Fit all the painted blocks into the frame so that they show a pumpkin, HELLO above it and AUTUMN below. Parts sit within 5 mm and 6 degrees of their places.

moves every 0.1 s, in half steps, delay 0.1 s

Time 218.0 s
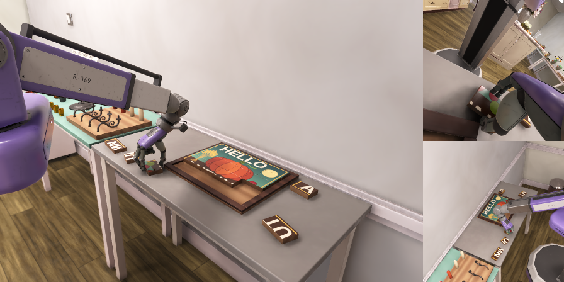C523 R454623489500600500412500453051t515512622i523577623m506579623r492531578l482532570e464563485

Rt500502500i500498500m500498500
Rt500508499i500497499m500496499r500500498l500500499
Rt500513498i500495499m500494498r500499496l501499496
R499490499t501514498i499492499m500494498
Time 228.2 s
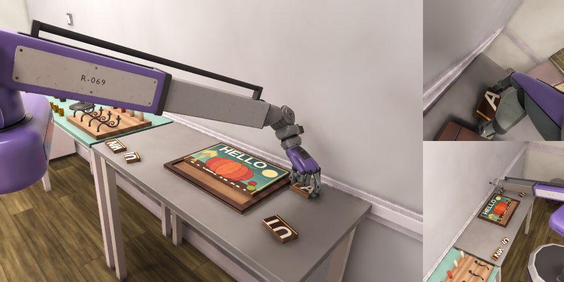C523 R580623456500600500561500421067t515506622i523588623m506588623r491530575l483531565e540565463

Rr500499496l501499496
R499492499r500499496l501499496
R499476499r500499496l500499496
R494458500r500499496
R483446502r500499496l500500498
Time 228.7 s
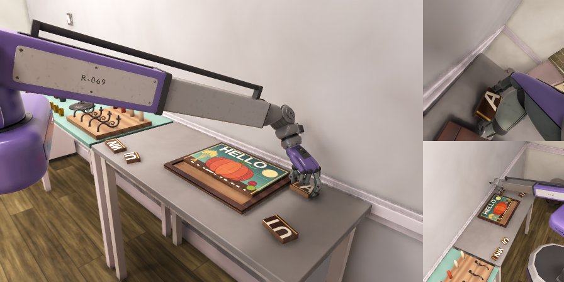C523 R580621456500600500561500420067t515506622i523588623m506587623r492529570l484530560e539562463

R463442510500498500500r500499496l500501498
R436448520
R409458529500498500500r500500496l500501499
R390472536500498500500
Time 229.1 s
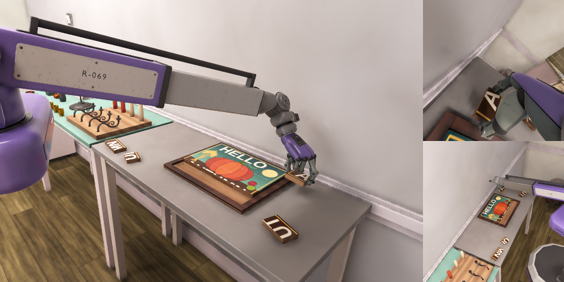C523 R572611459500600500561500421067t515506622i523588623m506587623r492528567l483531557e529553465

R379484541500496500500
R375492542501496501500
R373496541501496501500
R375498540501496501500
